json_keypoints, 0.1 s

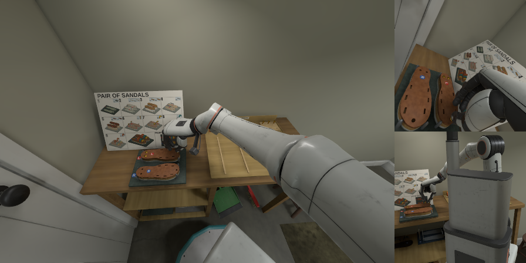R 204 551 882, -5 17 -98, -30 94 18, 12, tips 22 51 176, 34 84 178, 9 84 178, -14 57 94, -31 55 84. Base. Head 43 46. Camera -1 212 1389, 51 47 -72, 68 -73 0
{"arm": {"points": [210.0, 530.3, 1000.3, 208.6, 536.2, 879.4, 199.3, 565.8, 885.1], "thumb": [22.4, 50.8, 176.3], "index": [33.9, 83.6, 177.8], "middle": [8.8, 83.7, 178.0], "ring": [-13.9, 56.8, 93.8], "little": [-30.6, 55.2, 84.2]}, "base": [0.0, 0.0, 0.000], "head": [0.750, 0.804]}

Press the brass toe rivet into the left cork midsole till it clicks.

{"arm": {"points": [209.7, 530.1, 994.1, 208.9, 535.1, 873.0, 198.9, 566.6, 879.0], "thumb": [20.3, 48.5, 176.4], "index": [34.1, 84.1, 177.8], "middle": [8.8, 83.6, 178.1], "ring": [-14.0, 57.5, 93.1], "little": [-30.0, 55.1, 83.9]}}
